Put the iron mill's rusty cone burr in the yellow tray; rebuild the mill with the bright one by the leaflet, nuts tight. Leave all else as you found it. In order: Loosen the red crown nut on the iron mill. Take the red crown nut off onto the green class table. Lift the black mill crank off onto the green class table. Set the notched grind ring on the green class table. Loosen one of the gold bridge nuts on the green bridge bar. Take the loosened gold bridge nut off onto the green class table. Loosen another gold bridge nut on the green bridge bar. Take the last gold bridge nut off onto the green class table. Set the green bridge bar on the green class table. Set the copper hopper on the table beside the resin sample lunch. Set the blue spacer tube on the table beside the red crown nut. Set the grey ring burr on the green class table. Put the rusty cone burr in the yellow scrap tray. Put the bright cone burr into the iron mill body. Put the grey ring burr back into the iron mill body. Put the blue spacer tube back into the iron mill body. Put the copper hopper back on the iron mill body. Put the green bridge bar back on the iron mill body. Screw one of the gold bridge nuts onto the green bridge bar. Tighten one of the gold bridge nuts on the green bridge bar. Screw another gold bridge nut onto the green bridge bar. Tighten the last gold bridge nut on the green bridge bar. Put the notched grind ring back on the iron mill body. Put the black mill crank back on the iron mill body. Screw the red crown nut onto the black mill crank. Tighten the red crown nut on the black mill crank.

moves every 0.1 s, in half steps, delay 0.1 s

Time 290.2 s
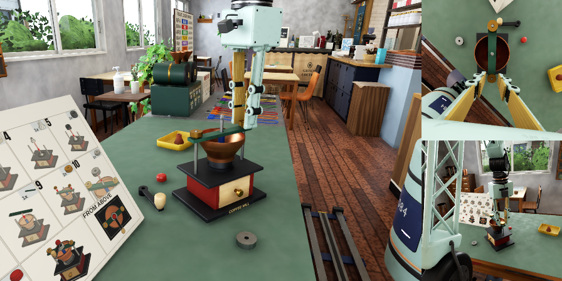C519 R523544420500600500443500582038e587362406

R500500500500476500500
hold
R500500500500502500462
hold
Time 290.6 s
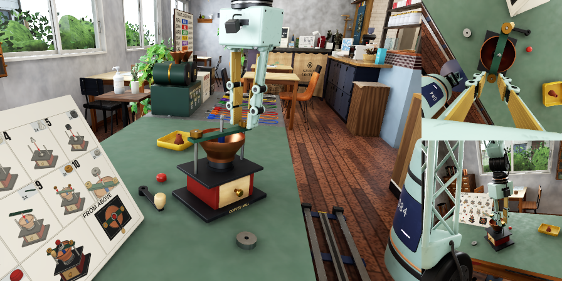C519 R523544420500600500429500571038e587362406

hold
hold
hold
hold
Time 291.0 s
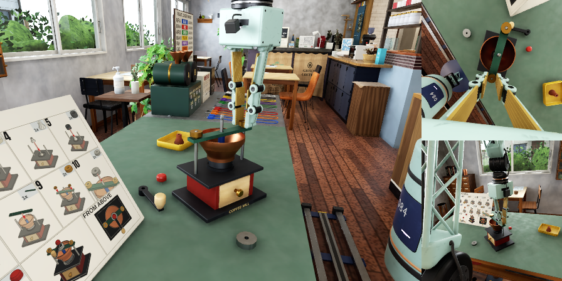C519 R523544420500600500430500571025e587362406

hold
R500500500500522500500
R500500500500554500500
R500500500500572500500
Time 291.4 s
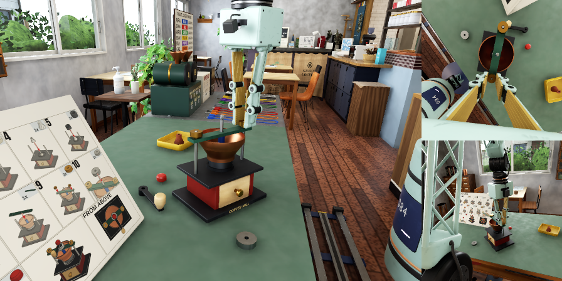C519 R523544420500600500439500579025e587362406

R500500500500576500500
R500500500500576500500
R500500500500576500500
R500500500500576500500
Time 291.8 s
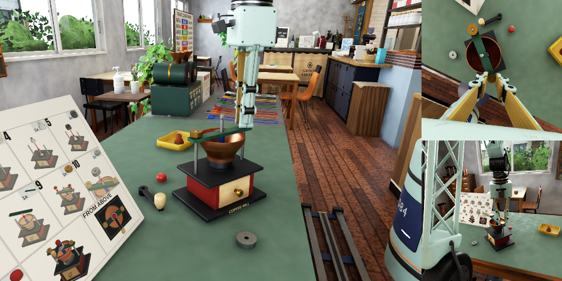C519 R523544420500600500492500600025e587362406

R500500500500576500500
R500500500500576500500
R500500500500576500500
R500500500500576500500
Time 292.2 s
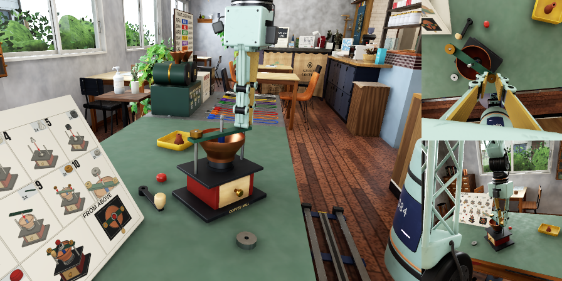C519 R523544420500600500548500588025e587362406

R500500500500576500500
R500500500500576500500
R500500500500576500500
R500500500500576500500
